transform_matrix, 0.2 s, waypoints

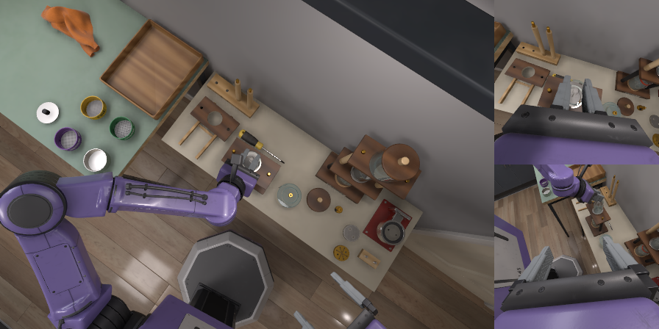R 328 -124 1214, 23 70 -67, 94 -33 -2, 94. L 549 136 1018, 75 -1 -66, -2 -100 0, 24. Base. Camera 428 89 1794, 13 6 -99, 45 -89 0
right matrix: 0.236 0.943 0.233 0.328 0.628 -0.331 0.704 -0.124 0.741 -0.020 -0.671 1.214; gripper: 0.094
left matrix: 0.660 -0.020 0.751 0.549 -0.013 -1.000 -0.014 0.136 0.751 -0.001 -0.660 1.018; gripper: 0.024
base: 0.000 0.000 0.000

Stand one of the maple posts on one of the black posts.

right matrix: 0.236 0.943 0.233 0.328 0.628 -0.331 0.704 -0.124 0.741 -0.019 -0.671 1.214
left matrix: 0.659 -0.019 0.752 0.582 -0.014 -1.000 -0.014 0.156 0.752 -0.001 -0.659 1.015
